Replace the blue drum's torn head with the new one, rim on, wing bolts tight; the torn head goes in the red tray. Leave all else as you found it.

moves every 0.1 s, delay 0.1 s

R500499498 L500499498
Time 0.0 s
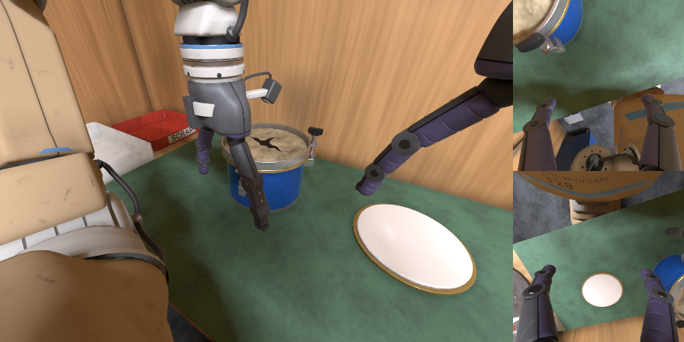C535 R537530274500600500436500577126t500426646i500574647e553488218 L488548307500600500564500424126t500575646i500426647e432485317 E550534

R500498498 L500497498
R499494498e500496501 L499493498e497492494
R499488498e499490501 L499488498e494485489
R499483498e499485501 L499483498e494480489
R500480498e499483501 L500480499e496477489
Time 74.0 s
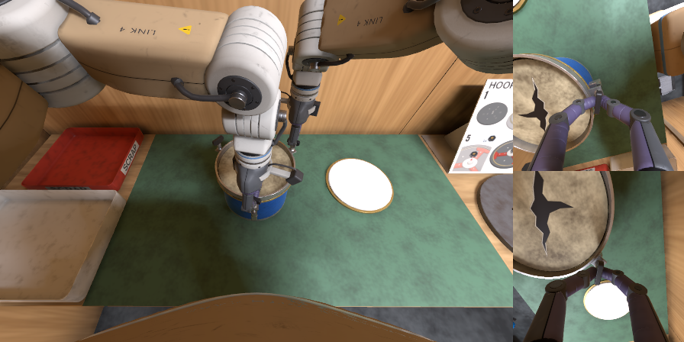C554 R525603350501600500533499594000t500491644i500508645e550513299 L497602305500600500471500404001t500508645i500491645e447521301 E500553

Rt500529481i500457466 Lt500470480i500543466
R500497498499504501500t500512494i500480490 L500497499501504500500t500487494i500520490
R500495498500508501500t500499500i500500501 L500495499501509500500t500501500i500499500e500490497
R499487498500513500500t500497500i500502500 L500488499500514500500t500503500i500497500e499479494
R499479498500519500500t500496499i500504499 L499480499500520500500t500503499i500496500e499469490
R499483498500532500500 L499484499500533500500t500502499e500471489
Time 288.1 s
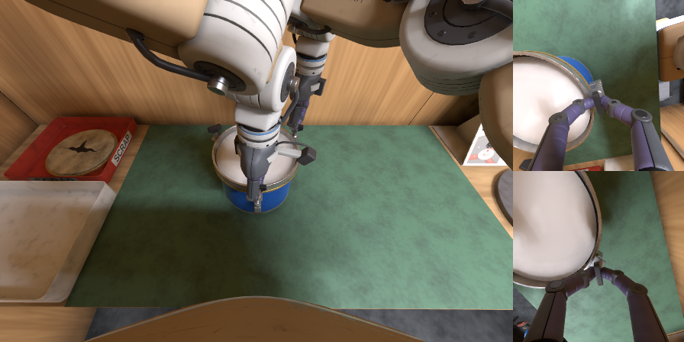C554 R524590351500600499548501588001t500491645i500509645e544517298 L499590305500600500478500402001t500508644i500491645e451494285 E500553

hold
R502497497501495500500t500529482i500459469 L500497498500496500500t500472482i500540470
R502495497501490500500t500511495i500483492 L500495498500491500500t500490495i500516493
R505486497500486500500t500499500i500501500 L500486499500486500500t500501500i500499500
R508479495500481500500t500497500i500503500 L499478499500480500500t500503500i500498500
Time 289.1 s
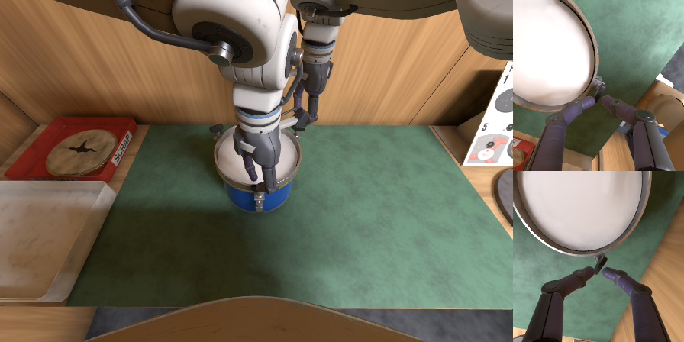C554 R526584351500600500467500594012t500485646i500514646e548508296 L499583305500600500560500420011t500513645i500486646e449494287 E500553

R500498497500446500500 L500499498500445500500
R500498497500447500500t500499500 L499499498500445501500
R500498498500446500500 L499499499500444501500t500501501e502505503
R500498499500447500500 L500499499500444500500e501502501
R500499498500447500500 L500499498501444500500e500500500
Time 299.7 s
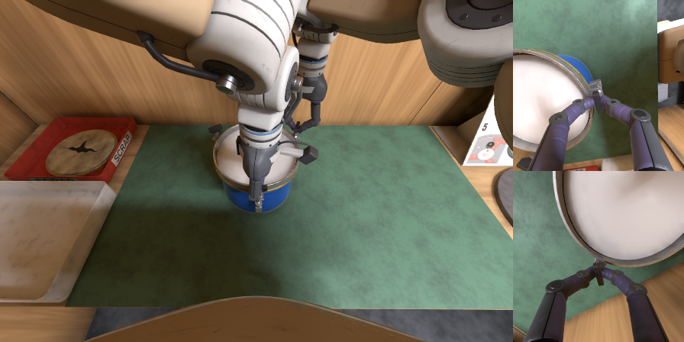C554 R525590351500600499420500560001t500491645i500509646e546515298 L500590305500600500481500402001t500508645i500491645e451496287 E500553

R500498498500521500500
R500498497500520500500
R500498497500516500500e498502500
R500498497500510499500
R501498497500506499500
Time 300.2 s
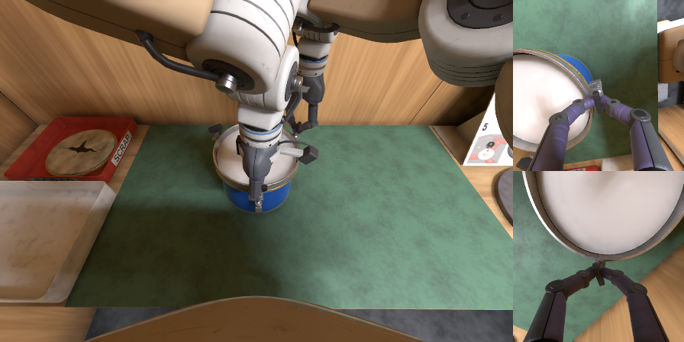C554 R525590351500600499442501581001t500491645i500509646e546515298 L500590305499600500481500402001t500508645i500491645e451496287 E500553

hold
hold
R501498498500511500500
R500498498500521500500e498502500
R500498497501525500500
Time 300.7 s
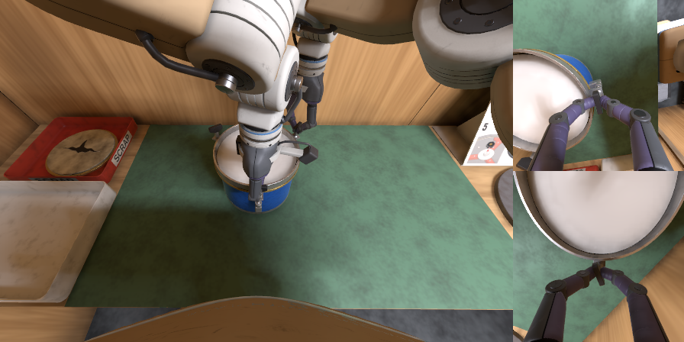C554 R525590351500600499452501588001t500491645i500508645e546516298 L500590305500600500481500402001t500508645i500491645e451496287 E500553

R501498497501524500500e500501500
R501498497500519500500
R501498497500513500500
R500498498500508500500
hold
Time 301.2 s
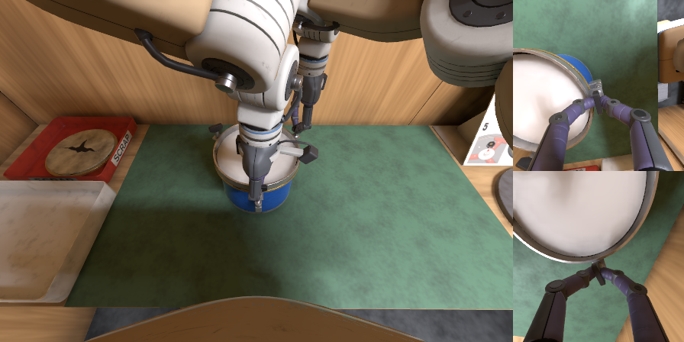C554 R525590351500600500481500598002t500491645i500509646e547515298 L500589305500600500481500402001t500508645i500491645e451495287 E500553

hold
R500498497
hold
hold
R500498497500514500500e498501500
R500498497500524500500
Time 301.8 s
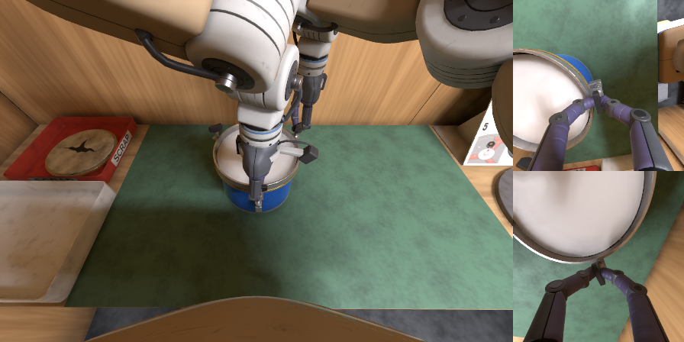C554 R525590351500600500484500599002t500490645i500509646e546515298 L500589305500600500481500402001t500508645i500491645e451495287 E500553

R500498497500523500500
R500498497500516500500
R500498497500509500500
R500498497500505500500
hold
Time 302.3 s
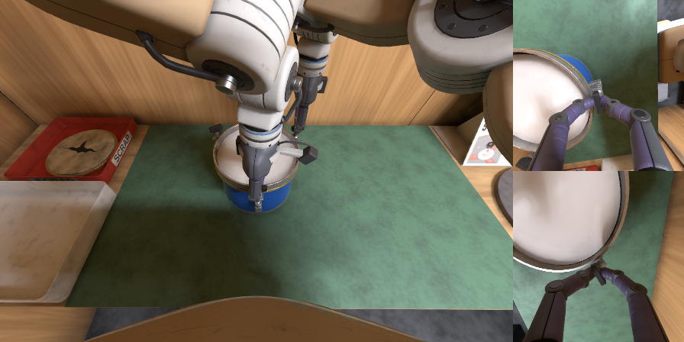C554 R525590351500600499511501599002t500490645i500509646e545517298 L500590305499600500481500402001t500508645i500491645e451496287 E500553

hold
R500497497t500521488i500469481 L500497498t500480489i500531482
Rt500499500i500499500 L500496498500499500500t500501500i500501500
R500497497t500498500i500502500 L500492498500495500500t500502500i500498500
R500497497t500497500i500504500 L500488498500489500500t500503500i500497500
R500494497500496500500t500498499i500503499 L499486499500485500500t500503499i500497499
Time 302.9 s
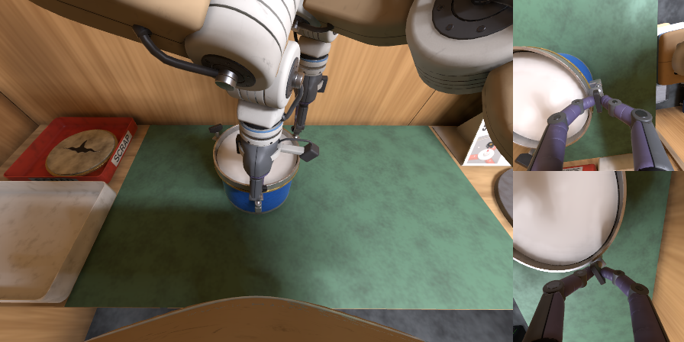C554 R525590351500600499512501599009t500486646i500512647e545517298 L500588304499600500487500401007t500511645i500488646e451495286 E500553

R500489497500490500500 L499486499500482500500t500503500
R501487497500485500500 L500486499500481500500t500503500
R501487497500482500500i500502500 L498487501500481500500t500503501i500498501
R501486497500481500500t500499501i500502501e503487496 L493492510500481500500
R500487497500479500500i500502501 L487497520500481500500t500502501
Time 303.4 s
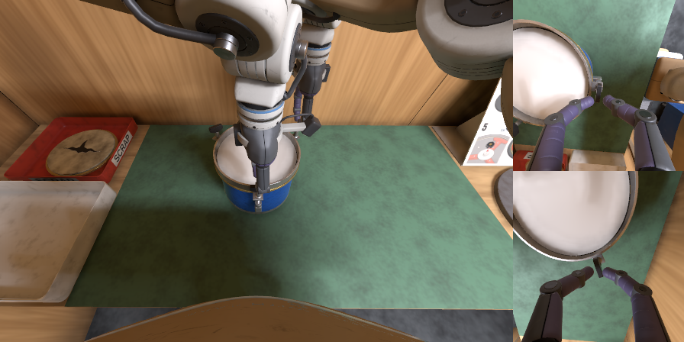C554 R525584351500600499489501599013t500485645i500514646e544513297 L499581305500600500520500402014t500515645i500485646e449493286 E500553

R500491498500467500500 L482500528500481500500i500499500
R500496498500454500500i500501500 L479500533501481500500
R500499498500448500500 L476500538501481500500
R500499497500446501500t500499500e502499500 L475500541501481500500
R501498498500445501500e500503501 L473500543501481500500
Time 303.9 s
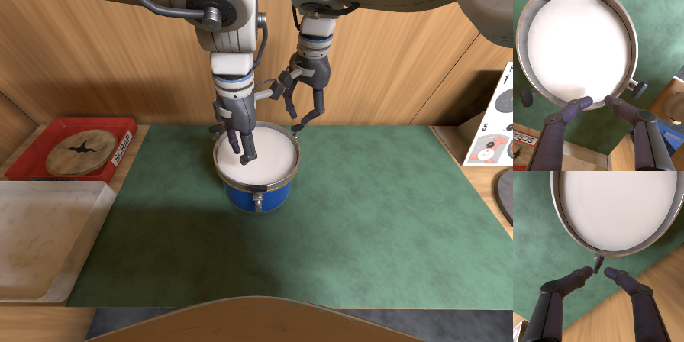C554 R525582351501600499423501564016t500484646i500516646e547506294 L488582323500600499554500416017t500517646i500484646e445496289 E500553

R500499498500446500500 L474499542501482500500
R500499498501445500500 L475499539501481501500
R501499497500446500500 L479499534501481501500
R501498498500446500500 L482500529501481500500
R500499498500447500500 L485500524501479500500
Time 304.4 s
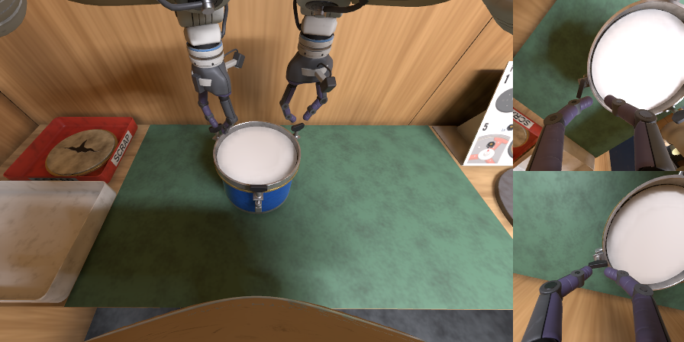C554 R525581351500600500405500469017t500483646i500516646e548504294 L475582344500600499580499440017t500517646i500484646e448504293 E500553

R500499498500445500500 L491499514501466500500
R501499498500445500500 L498499503501453501500e510514503
R501498498500445500500 L500499498501446501500e505506501
R500498498501445500500 L500499497501445501500e502504501
R500499498500446500500 L499499497500445500500e502504501
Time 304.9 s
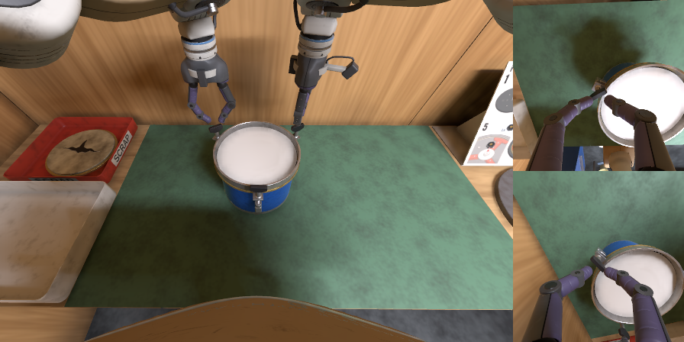C554 R525581351500600500476500403017t500483646i500516646e548504294 L472582350500600500599500512017t500517646i500484646e452510295 E500553

R500499496500449500500e499505502 L499499497500445500500e501502501
R494500487500460500500e502498499 L499499498500444500500e501502501
R488499476500473500500e506491497 L499499498501444500500e502504501
R483499467500479500500e508489496 L499499497501444500500e502504501
R481499463500481500500 L500499497500444500500e501503501
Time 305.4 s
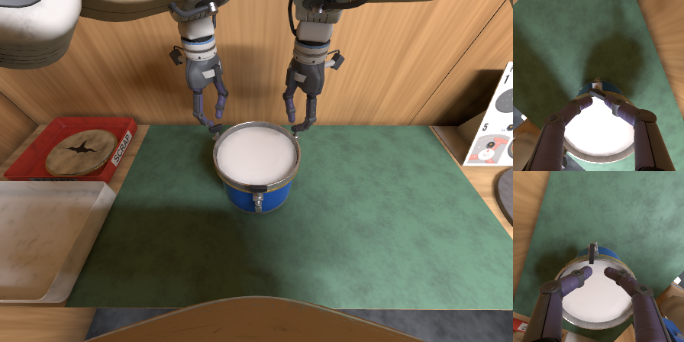C554 R521582345500600500548500412017t500483646i500516646e550502293 L472582350500600500541500591017t500517646i500484646e452510295 E500553

R479500459500482500500 L499499497500444500500e502503500
R477500456500482500500 L499499497500444500500e501504501
R476500455499482500500 L499499497500445500500e501503501
R475500454499481500500 L499499497500444500500e501502501
R477500458499481500500 L500499497500445500500e500502501
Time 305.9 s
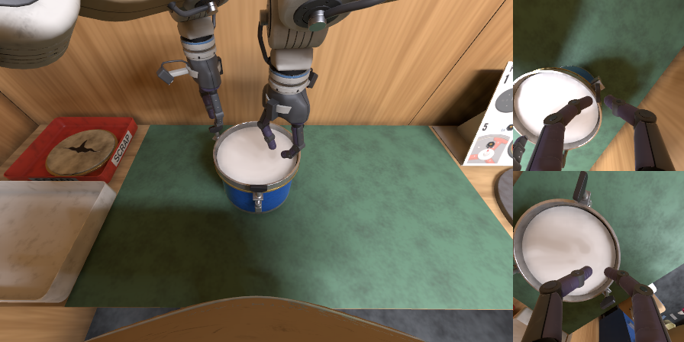C554 R509582322500600501575501434017t500483646i500516646e553494288 L472582350500600500442500581017t500517646i500484646e452510295 E500553

R480499462499482500500 L500500498501445500500e501503501
R483499467499482500500 L499499498501444500500e500503501
R485500472499479500500 L499499498500444500500e501504501
R491500483499466500500 L500499498500444499500e502502500
R497499494499453501500 L500499498500444500500e501501500
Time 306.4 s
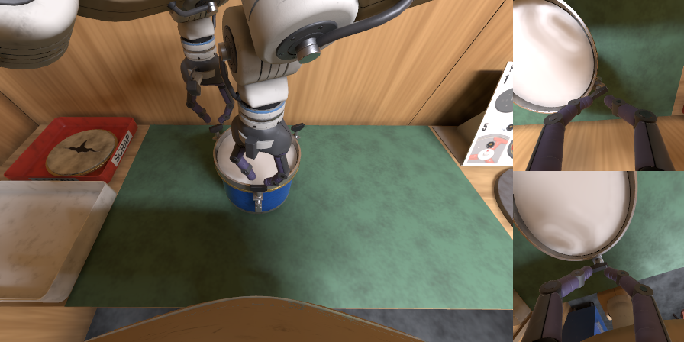C554 R500582305500600500595500468017t500483646i500516646e549490284 L472582350500600500400500492017t500517646i500484646e452510295 E500553

R500498499500448501500 L500499498500445500500e501503501
R501498499500447500500 L500499498501446500500e501503501
R501499499500446500500 L500499497501445500500e501503501
R500499499500446500500e497498496 L499499497500444500500e502503500
R500499499500445500500 L500499498500444499500e503505501
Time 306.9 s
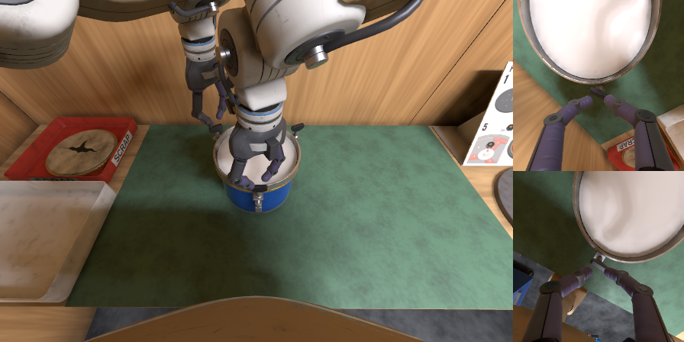C554 R500583305500600500580500560017t500483646i500516646e547486279 L472582350500600500455500411017t500517646i500484646e452510295 E500553

R500499499500447500500e500502502 L500499498501446500500e502504501
R501504499500460500500 L500504498500459500500
R501509499500474500500 L500509498500473500500
R500511499500479500500 L500512498500479500500
R500509499500483500500 L499510497500483500500e499509504
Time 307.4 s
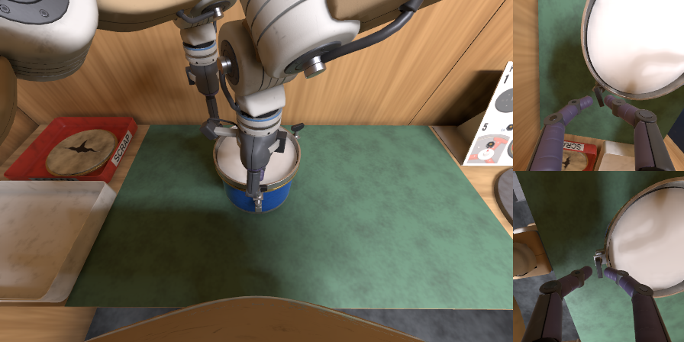C554 R500585305500600500517500598017t500483646i500516646e546487279 L472585350500600500529500404017t500517646i500484646e453513296 E500553

R501508498500490500500 L499508497501489500500
R501506498 L500506497
R500503499e502507508 L500503497
R500501499500500500500e503507508
hold
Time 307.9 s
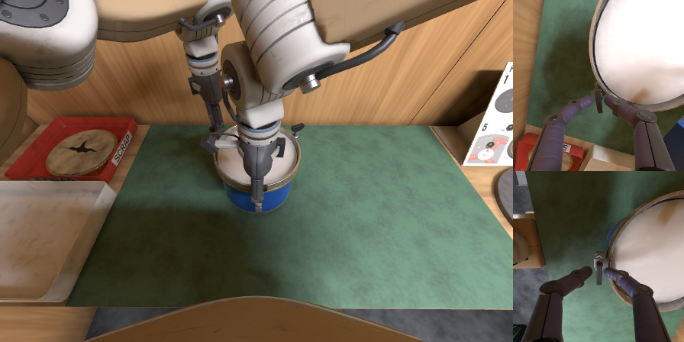C554 R500589305500600500505500600017t500483646i500516646e545489280 L472589350500600500542500409017t500517646i500484646e452516298 E500553

hold
hold
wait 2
L499500497
hold
hold
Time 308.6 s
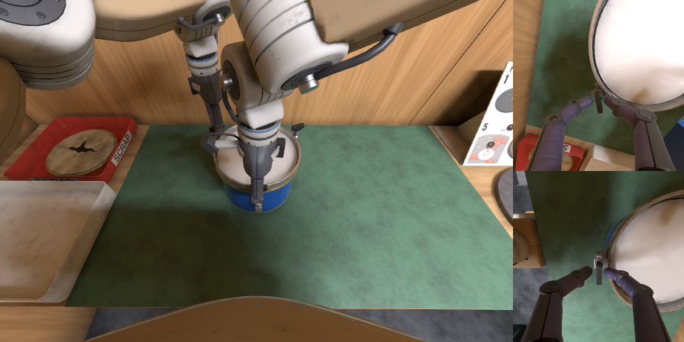C554 R500589305500600500505500600017t500483646i500516646e545489281 L472589350500600500541501409017t500517646i500484646e452516298 E500553

L500499497
hold
Rt500505500i500495500 Lt500495500i500504500
R501499500 L499500496
R501499500500501500500t500505500i500495500 L499501496500501500500t500495500i500504500
R501499500t500505500i500495500 Lt500495500i500505500
R501499499500501500500t500505500i500495500 L499499497500501500500t500495500
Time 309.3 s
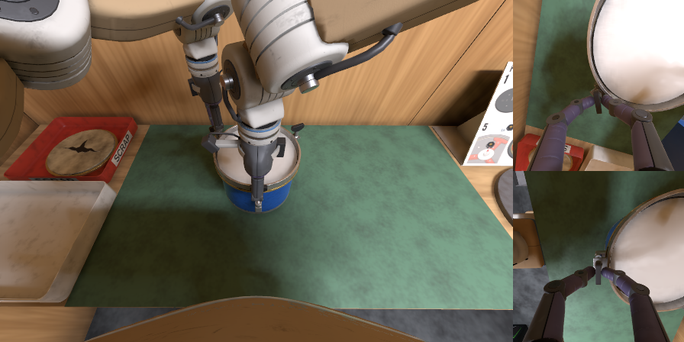C554 R500589305500600499506501600007t500488646i500511647e545489281 L472590350500600500541500409007t500511646i500487646e451516298 E500553

Rt500501500i500499500 L499499497500501500500t500499500i500501500
R500499499500501500500t500516492i500478488 L499499498500501500500t500484492i500523488
R500500499500502500500t500530481i500459469 L499499498500501500500t500470480i500542469
R500499499500503500500t500538470i500450452 L500499498500502500500t500462469i500550453
R500498499501507500500i500451454 L500499497500507500500t500463470i500549454
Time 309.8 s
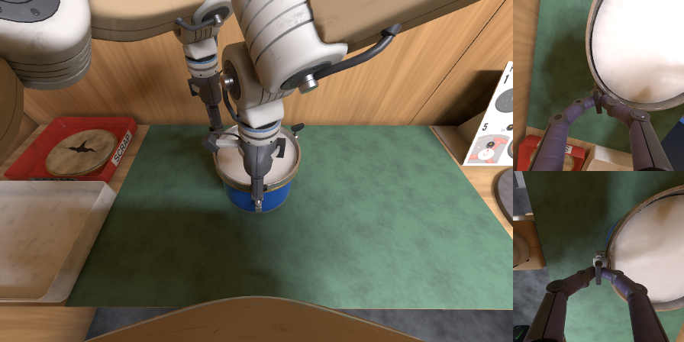C554 R500589305500600499508501600001t500491645i500509646e545490282 L472590350500600500539500408001t500508646i500490646e451516298 E500553

R501498499501513500500i500450454 L500498497500514500500t500463471i500550454
R501498499500524500500t500536472 L499498497500528500500t500464472
R501498499500533501500 L499498497500540500500
R501498499500538501500 L499498498500546500500
R501498499500539500500 L500498498500547500500
